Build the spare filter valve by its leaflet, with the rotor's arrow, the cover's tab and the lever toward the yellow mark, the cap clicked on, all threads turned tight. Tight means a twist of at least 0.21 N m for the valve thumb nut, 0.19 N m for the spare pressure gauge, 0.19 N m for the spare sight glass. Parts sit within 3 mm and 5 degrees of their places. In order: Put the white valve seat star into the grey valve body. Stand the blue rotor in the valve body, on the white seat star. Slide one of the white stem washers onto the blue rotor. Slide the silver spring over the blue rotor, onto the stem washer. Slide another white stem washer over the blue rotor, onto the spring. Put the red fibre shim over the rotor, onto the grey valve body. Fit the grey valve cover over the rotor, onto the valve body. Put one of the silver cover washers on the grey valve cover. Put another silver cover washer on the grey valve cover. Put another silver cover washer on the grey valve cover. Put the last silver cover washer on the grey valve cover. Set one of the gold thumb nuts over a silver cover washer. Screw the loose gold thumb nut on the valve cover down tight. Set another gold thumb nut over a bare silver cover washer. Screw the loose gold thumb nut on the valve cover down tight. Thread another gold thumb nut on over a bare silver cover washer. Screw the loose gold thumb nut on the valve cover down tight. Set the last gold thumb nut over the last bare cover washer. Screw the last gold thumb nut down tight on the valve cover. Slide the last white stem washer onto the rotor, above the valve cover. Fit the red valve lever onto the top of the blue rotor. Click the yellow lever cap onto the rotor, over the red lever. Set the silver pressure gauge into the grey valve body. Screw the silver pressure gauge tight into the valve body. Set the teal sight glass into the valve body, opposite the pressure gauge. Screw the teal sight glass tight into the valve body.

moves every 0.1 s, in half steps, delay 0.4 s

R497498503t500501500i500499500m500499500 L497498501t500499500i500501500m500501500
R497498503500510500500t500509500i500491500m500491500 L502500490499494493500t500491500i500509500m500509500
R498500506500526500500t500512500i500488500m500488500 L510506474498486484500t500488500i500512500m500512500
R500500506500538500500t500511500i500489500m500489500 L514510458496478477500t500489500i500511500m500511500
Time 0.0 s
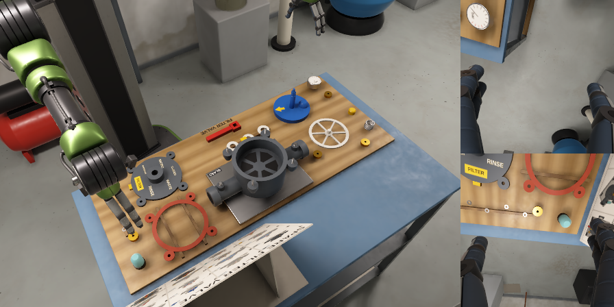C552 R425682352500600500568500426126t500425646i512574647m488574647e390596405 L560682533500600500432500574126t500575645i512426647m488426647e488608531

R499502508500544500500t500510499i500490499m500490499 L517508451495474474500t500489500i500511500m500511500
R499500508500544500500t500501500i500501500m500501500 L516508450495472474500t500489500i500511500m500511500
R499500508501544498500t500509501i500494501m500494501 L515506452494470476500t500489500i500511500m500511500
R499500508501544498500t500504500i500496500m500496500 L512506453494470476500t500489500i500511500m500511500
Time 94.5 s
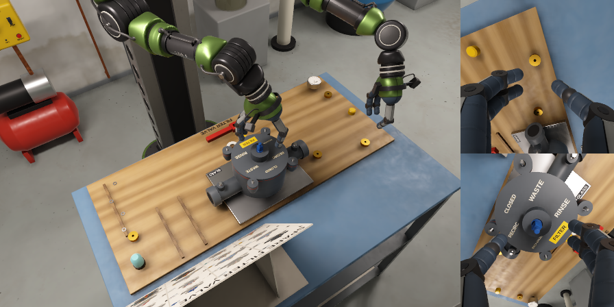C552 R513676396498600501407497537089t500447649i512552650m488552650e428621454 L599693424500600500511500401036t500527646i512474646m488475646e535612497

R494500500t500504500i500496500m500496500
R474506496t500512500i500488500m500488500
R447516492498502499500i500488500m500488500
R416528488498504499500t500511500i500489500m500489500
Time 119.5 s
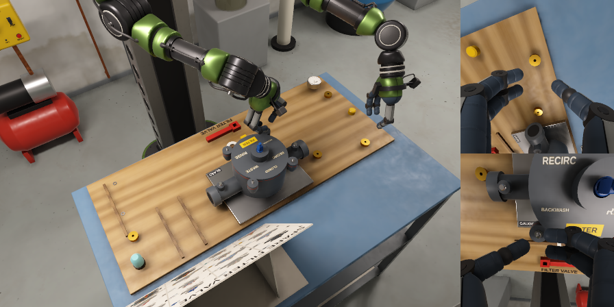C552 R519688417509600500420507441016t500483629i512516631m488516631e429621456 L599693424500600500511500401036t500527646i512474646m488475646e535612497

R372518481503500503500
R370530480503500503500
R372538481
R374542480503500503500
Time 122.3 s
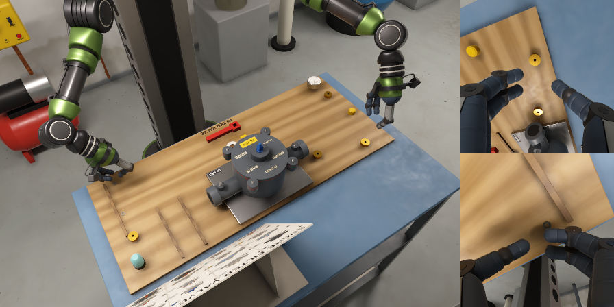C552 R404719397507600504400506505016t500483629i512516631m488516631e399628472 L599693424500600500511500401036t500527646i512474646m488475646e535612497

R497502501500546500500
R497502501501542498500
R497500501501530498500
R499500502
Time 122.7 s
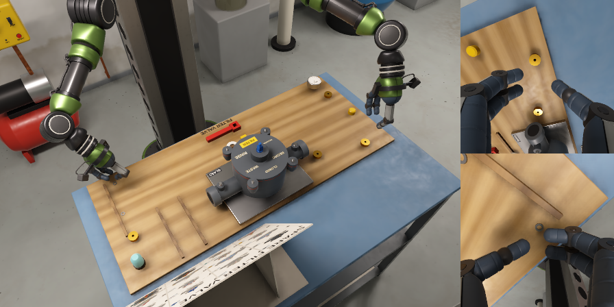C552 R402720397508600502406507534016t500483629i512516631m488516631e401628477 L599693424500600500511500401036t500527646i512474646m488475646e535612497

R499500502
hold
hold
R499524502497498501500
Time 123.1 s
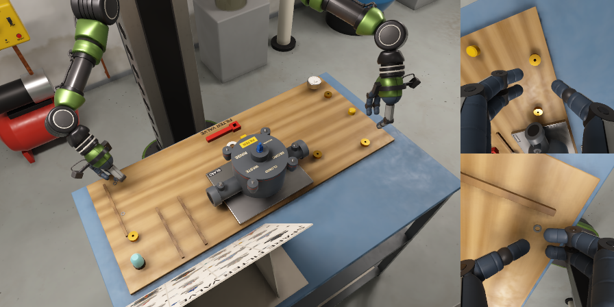C552 R402720397509600501418507557016t500483629i512516631m488516631e402628482 L599693424500600500511500401036t500527646i512474646m488475646e535612497

R499544502
R499540502
hold
hold
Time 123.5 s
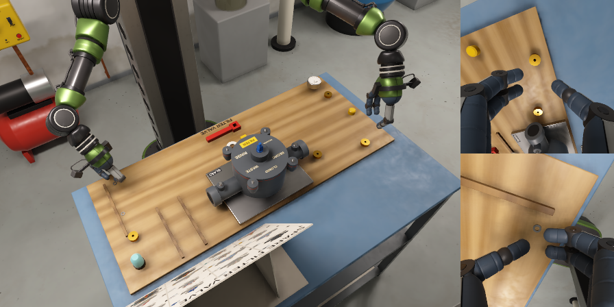C552 R402721397509600501419507558016t500483629i512516631m488516631e402628482 L599693424500600500511500401036t500527646i512474646m488475646e535612497

hold
Rt500504500i500497501m500496500
Ri500496501m500495500
Rt500505500
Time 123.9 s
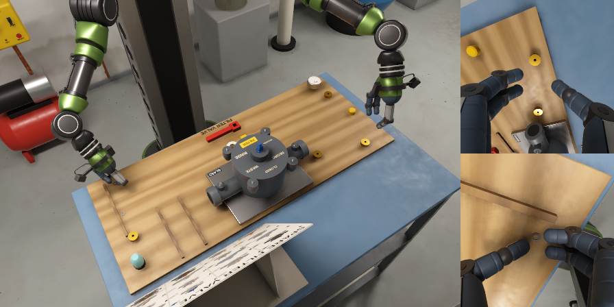C552 R402726397508600500419507558016t500483629i512515629m488516630e401628480 L599693424500600500511500401036t500527646i512474646m488475646e535612497

Rt500505500i500496501m500495500
Ri500496501m500495500
Rt500505500i500496501m500495500
Rt500505500i500496500m500495500
Ri500496500m500496500
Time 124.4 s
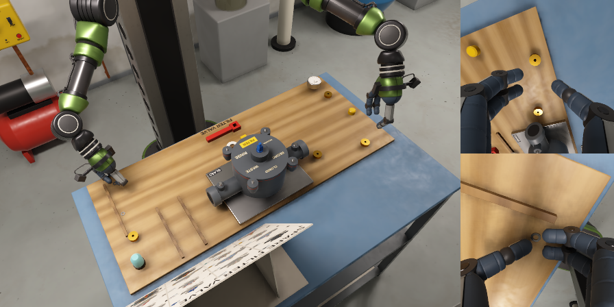C552 R402726397508600499419507558010t500486629i512514630m488512630e401628480 L599693424500600500511500401036t500527646i512474646m488475646e535611497

Rt500504500i500496500
Rt500501500i500499500m500500499
Rt500501499m500500499
hold
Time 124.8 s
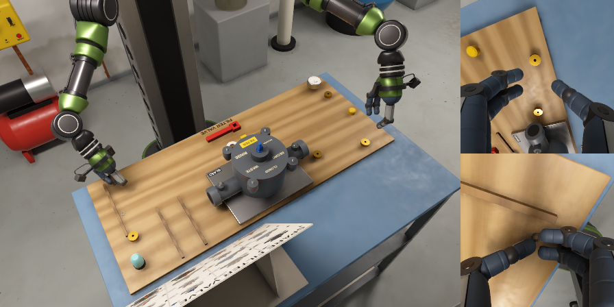C552 R402726397508600499419507558002t500490629i512511630m488507631e401628480 L599693424500600500511500401036t500527646i512474646m488475646e535611497

Rt500502499m500499500
Ri500498500
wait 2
R520484497
R546464493
R577450486
R597450483500498500500
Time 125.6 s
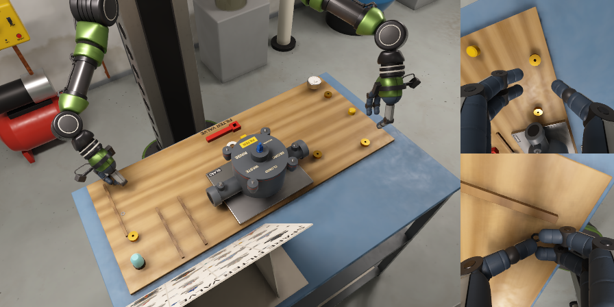C552 R402726397508600499419507558000t500491629i512510630m488504630e401628480 L599693424500600500511500401036t500527646i512474646m488475646e535612497

R609452481
R612454478
R615454477
R613454476499498497500
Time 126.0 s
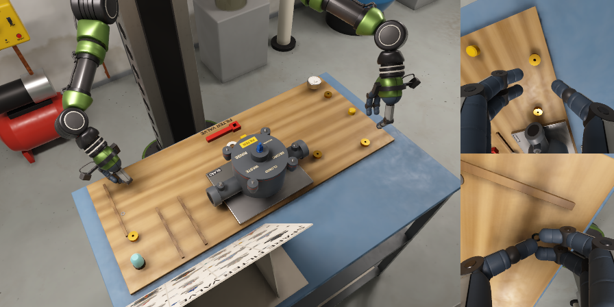C552 R409721396508600500419507558000t500492629i512511631m488504630e401628482 L599693424500600500511500401036t500527646i512474646m488475646e535612497

R613454476
R611454480
R614454479
R614454479501498498500
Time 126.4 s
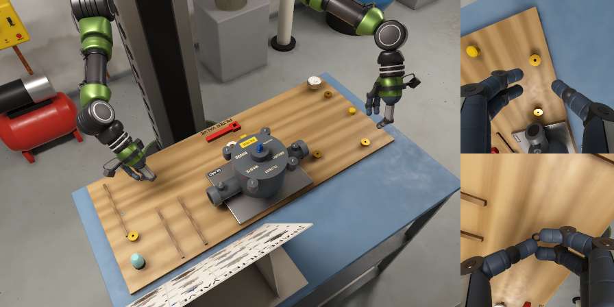C552 R430713392507600500418506557000t500492629i512511631m488504630e399628482 L599693424500600500511500401036t500527646i512474646m488475646e535612497

R614454479
R612452478
R612454478499498497500
R612454478
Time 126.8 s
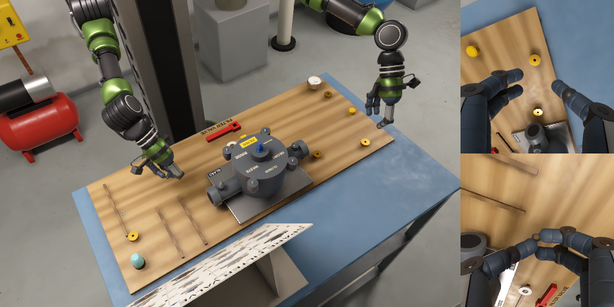C552 R451705387508600500417506556000t500492629i512511631m488504630e400628475 L599693424500600500511500401036t500527646i512474646m488475646e535612497

R614456479
R616460480501498498500
R617466478t500501500i500497498
R612474478500498500500
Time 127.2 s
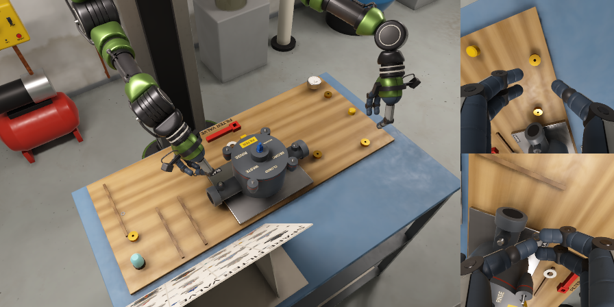C552 R472697383508600500417507555000t500492629i512511631m488504630e407627465 L599693424500600500511500401036t500527646i512474646m488475646e535612497

R593496483500498500500
R569516489
R536518495
R514508497
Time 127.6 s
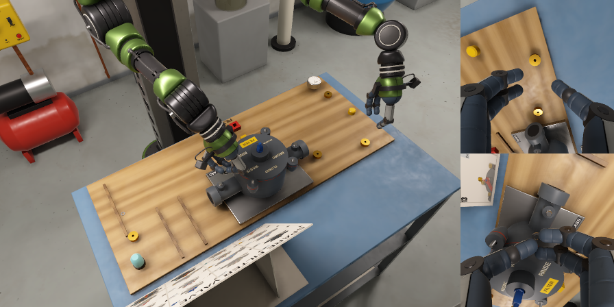C552 R493690379508600500416507554000t500492629i512511631m488504630e418624454 L599693424500600500511500401036t500527646i512474646m488475646e535612497

R500500500
hold
hold
hold
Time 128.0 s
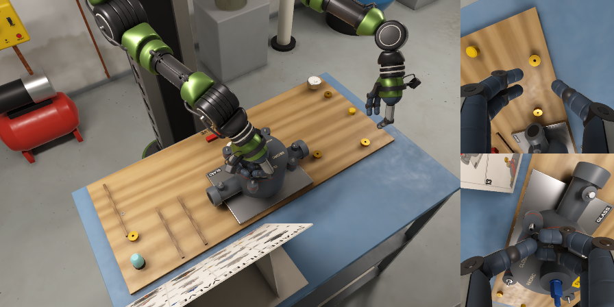C552 R507691376508600501416506554000t500491630i512510630m488504630e429619447 L599693424500600500511500401036t500527646i512474646m488475646e535612497

hold
R496502494
R496504490501500498500
R496506490
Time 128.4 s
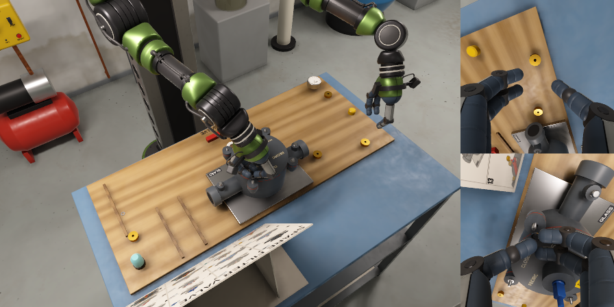C552 R508691376508600500416507554000t500491630i512510630m488504630e429619446 L599693424500600500511500401036t500527646i512474646m488475646e535612497

R496506494
R496508499
R497510501
hold
hold
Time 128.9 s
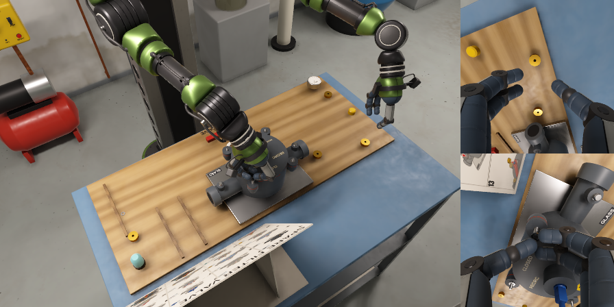C552 R508692375509600501416507554000t500491630i512510630m488504630e429618445 L599693424500600500511500401036t500527646i512474646m488475646e535612497

hold
Ri500499500
Rt500501500
Rt500499500i500501500m500501500
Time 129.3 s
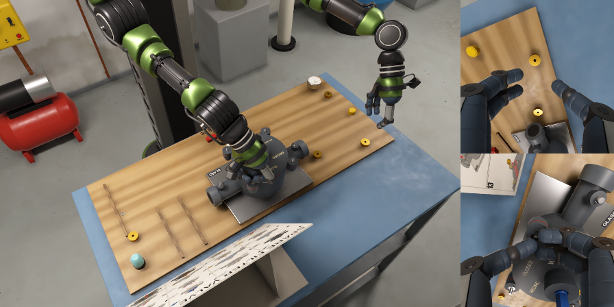C552 R507694374509600501416507554000t500491630i512510630m488504630e430618445 L599693424500600500511500401036t500527646i512474646m488475646e535612497

Rt500497500i500502500m500503500
Rt500496500i500504500m500504500
Rt500492500i500507500m500511500
Ri500504500m500510501
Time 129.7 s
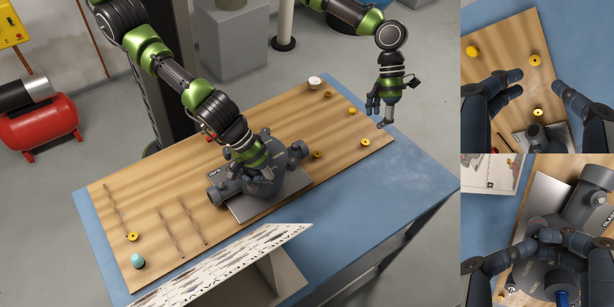C552 R507694374509600501416507554000t500491630i512510630m488504630e430618445 L599693424500600500511500401036t500527646i512474646m488475646e535612497

hold
hold
hold
R497496501
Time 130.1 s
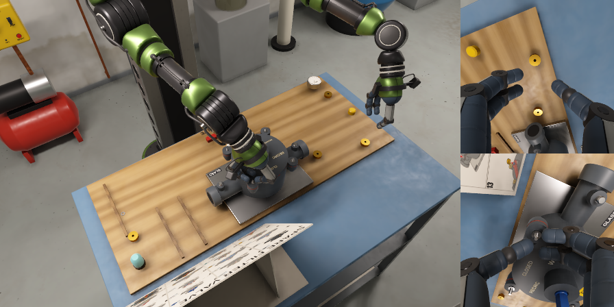C552 R507694374509600501416507554010t500485630i512515630m488511630e430618445 L599693424500600500511500401036t500527646i512474646m488475646e535612497

R497476501
R497458501
R497460501
hold
hold
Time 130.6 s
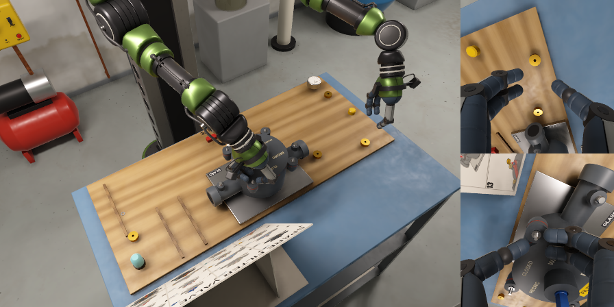C552 R507694374509600501416507554016t500482630i512516630m488516631e430618445 L599693424500600500511500401036t500527646i512474646m488475646e535612497

hold
hold
R472506500500506500500
R440516500500514500500
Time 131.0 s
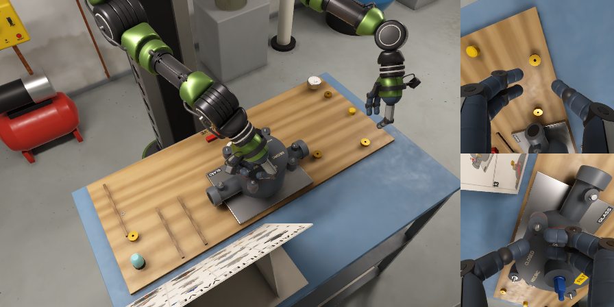C552 R507688374509600500416507554016t500482630i512516630m488516631e429618446 L599693424500600500511500401036t500527646i512474646m488475646e535612497

R406528499500522500500
R387534496500526500500
R377538496500528500500
R375540495499530502500
R374542497499530502500
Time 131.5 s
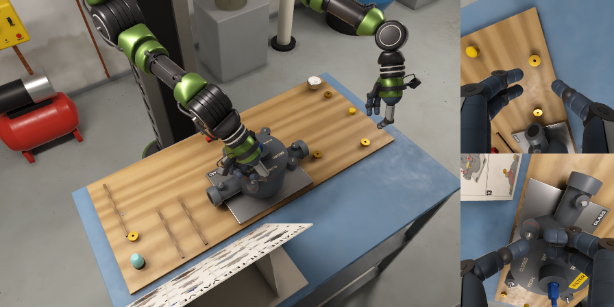C552 R501690374509600500419507558016t500482630i512516630m488516631e426620447 L599693424500600500511500401036t500527646i512474646m488475646e535612497

R375542495499530502500
R375540495500530500500
R374540497500530500500
R374540497499530502500
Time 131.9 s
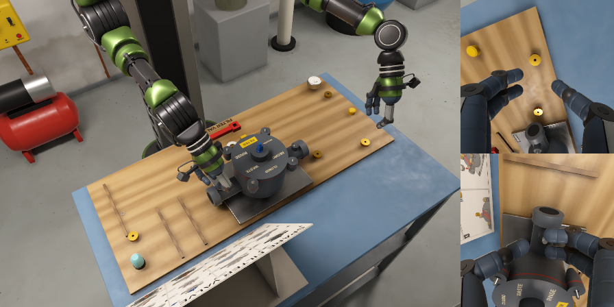C552 R482696373509600499429507570016t500482630i512516630m488516631e415625455 L599693424500600500511500401036t500527646i512474646m488475646e535612497

R374540497499530502500
R375540495499530502500
R375542495499530502500
R375544495499530502500
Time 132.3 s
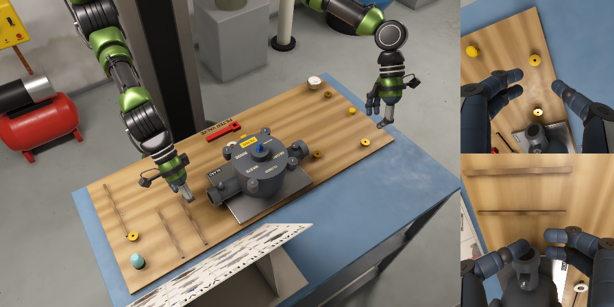C552 R457705372509600498445507583016t500482630i512516630m488516631e407627463 L599693424500600500511500401036t500527646i512474646m488475646e535612497

R379544497500530500500
R391540497500528500500
R412536499499522502500
R444522499499514502500
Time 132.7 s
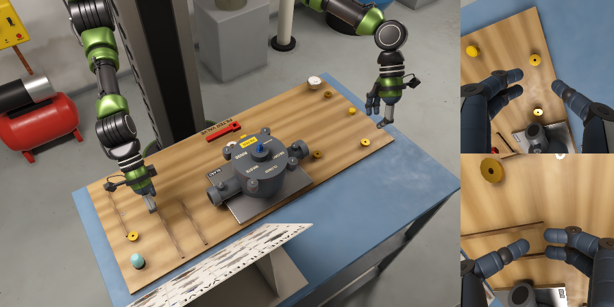C552 R434712371508600496462507592016t500482630i512516630m488516631e403628468 L599693424500600500511500401036t500527646i512474646m488475646e535612497

R475510499
hold
hold
hold
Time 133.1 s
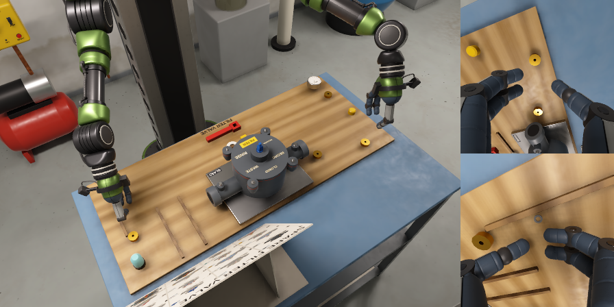C552 R415720370507600495477507597016t500482630i512516630m488516631e401628468 L599693424500600500511500401036t500527646i512474646m488475646e535612497

R499522502
R501542503497500501500
R501540503
hold
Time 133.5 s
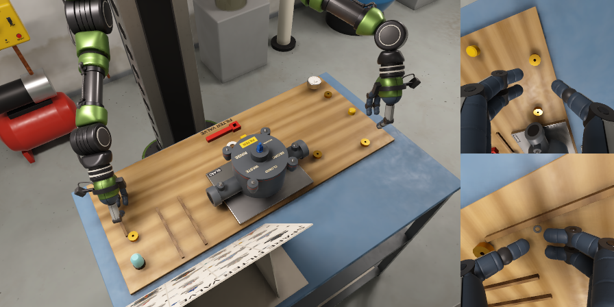C552 R414721370507600495479507598016t500482630i512516630m488516631e401628467 L599693424500600500511500401036t500527646i512474646m488475646e535612497

hold
hold
hold
Ri500501502
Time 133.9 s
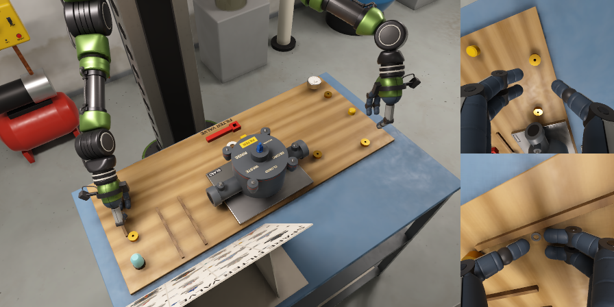C552 R414726370506600494479507597016t500483630i512516630m488516631e401627465 L599693424500600500511500401036t500527646i512474646m488475646e535612497

hold
hold
Rm500501500
hold
Ri500501502
hold
Rt500501500i500502503
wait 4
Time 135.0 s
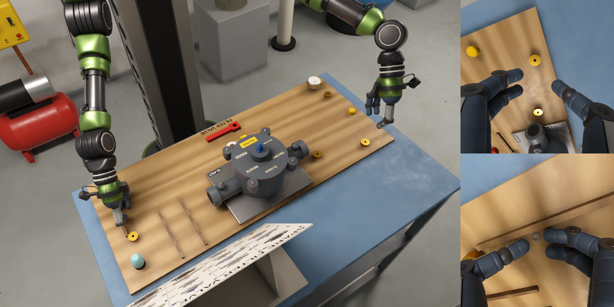C552 R414726370506600494479508597015t500483630i512515630m488516630e401627465 L599693424500600500511500401036t500527646i512474646m488475646e535612497

Rt500499500i500503503
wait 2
Rt500504500i500499502m500497500
Rt500505500i500496501m500495500
Rt500505500
Rt500505500i500496501m500495500
Rt500505500i500495500m500495500
Rt500505500m500495500
Rt500505500i500495500m500495500
Rt500500501i500500501m500500499
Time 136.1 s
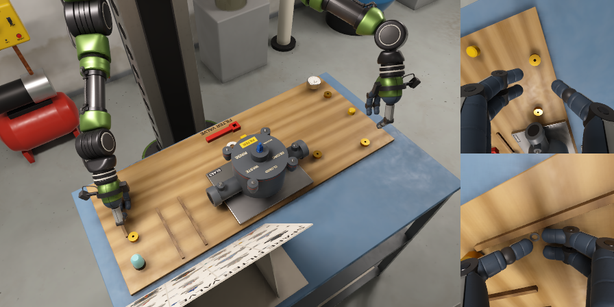C552 R414726370506600494479507597009t500487629i512513630m488513631e401627465 L599693424500600500511500401036t500527646i512474646m488475646e535612497

Rt500501499i500499499m500500499
hold
Rt500502499i500498499m500499500
hold
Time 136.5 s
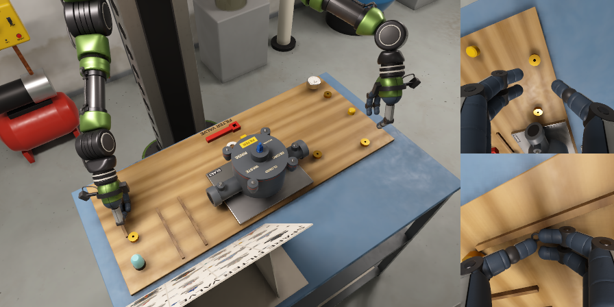C552 R414726369506600493479508597000t500491630i512510631m488507631e401627464 L599693424500600500511500401036t500527646i512474646m488475646e535612497

hold
R511472511500492500500
R527444517502484501500
R558426528500476500500
R583430540500472500500
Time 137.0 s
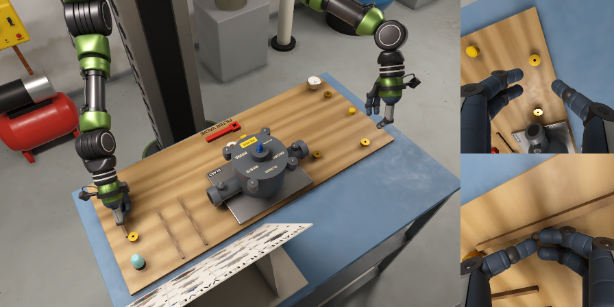C552 R414726370506600493479508597000t500491629i512510630m488507630e401627464 L599693424500600500511500401036t500527646i512474646m488475646e535612497

R601436549501472498500
R607438549501470498500
R608438548503470499500
R608440548502470501500
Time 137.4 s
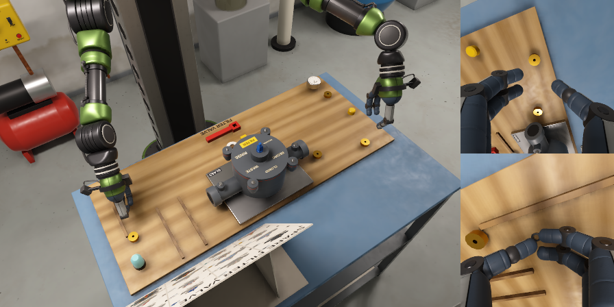C552 R419718372506600494471507595000t500491630i512510631m488506630e401628470 L599693424500600500511500401036t500527646i512474646m488475646e535612497

R607440549501470498500
R607440551501470498500
R607438549501470498500
R608438548501470498500
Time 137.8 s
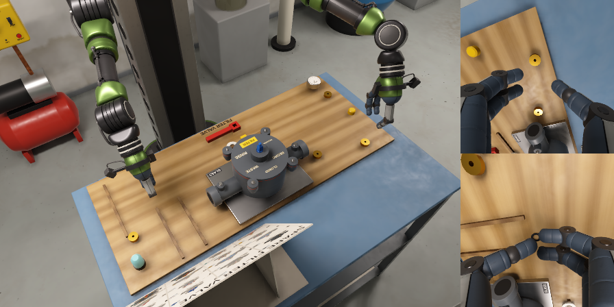C552 R438707381507600495454507588000t500491630i512510631m488506630e400628478 L599693424500600500511500401036t500527646i512474646m488475646e535612497

R610442548501470498500
R611448551501468498500
R613460552501466496500
R612476549501464496500
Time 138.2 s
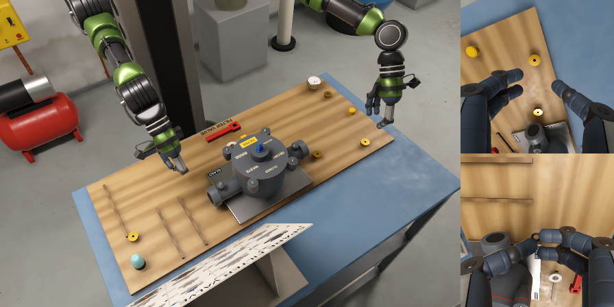C552 R458696389507600497438507578000t500491630i512510631m488506630e399628479 L599693424500600500511500401036t500527646i512474646m488475646e535612497

R589508540503466499500
R562534529503472499500
R531534514501484498500
R510518506501492498500
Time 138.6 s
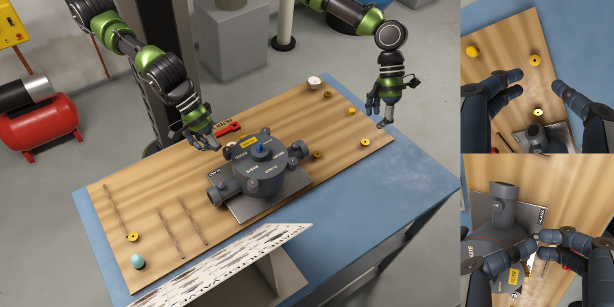C552 R478687398508600498424507564000t500491630i512510631m488506630e401628475 L599693424500600500511500401036t500527646i512474646m488475646e535612497

hold
hold
hold
R494504493501502498500
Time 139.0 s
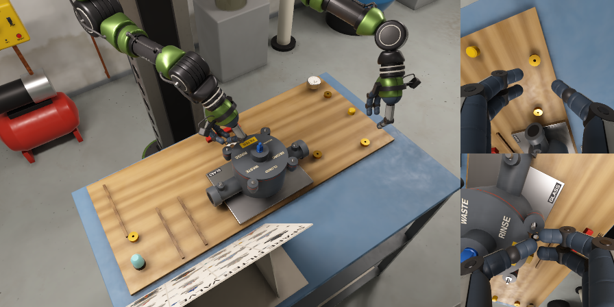C552 R491690404508600500414507550000t500491630i512510631m488506630e406628470 L599693424500600500511500401036t500527646i512474646m488475646e535612497

R492508488
R494508489
R496508494
R496510499
